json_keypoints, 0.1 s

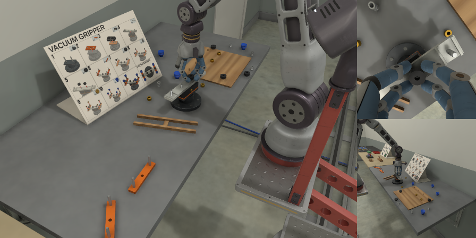R 705 -102 110, 0 0 -100, -68 -73 0, 14, tips 18 -15 147, 18 15 147, -18 15 147, -18 -15 147. Base. Camera 270 809 750, 36 -67 -65, -88 -47 0
{"arm": {"points": [705.2, -101.2, 229.7, 716.6, -89.0, 109.6, 693.3, -114.0, 109.7], "thumb": [18.3, -15.3, 146.8], "index": [18.4, 14.9, 146.8], "middle": [-18.4, 14.9, 146.6], "ring": [-18.4, -14.8, 146.7]}, "base": [0.0, 0.0, 0.000]}

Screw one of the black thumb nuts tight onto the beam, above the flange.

{"arm": {"points": [704.1, -101.6, 229.7, 707.9, -87.0, 109.6, 700.2, -117.0, 109.7], "thumb": [18.1, -13.7, 146.9], "index": [18.4, 12.9, 146.8], "middle": [-18.4, 13.9, 146.6], "ring": [-18.4, -12.8, 146.7]}, "base": [0.0, -0.2, 0.000]}
